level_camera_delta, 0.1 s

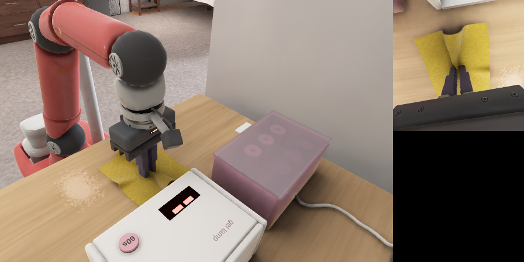R -72 374 350, 0 100 0, -62 0 -79, 8. Camera 1147, 4 62 79, 100 -7 0

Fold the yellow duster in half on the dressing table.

R502504499500500500499
